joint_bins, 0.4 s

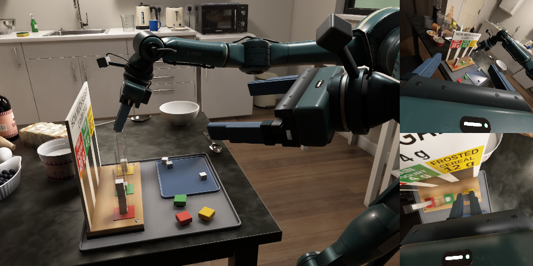R joints 81 25 -65 52 -117 77 17, 705 -240 160, 43 5 -90, 10 -99 0, 15. L joints 35 35 -14 133 -128 66 25, 481 116 316, 74 -63 -22, -60 -78 20, 110. Torso joints 307. Base. Camera 572 501 454, -9 -91 -40, -99 10 -2

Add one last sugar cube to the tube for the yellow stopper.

124 128 127 128 127 124 129 31 128 128 128 128 128 128 128 255 128 128 128 128
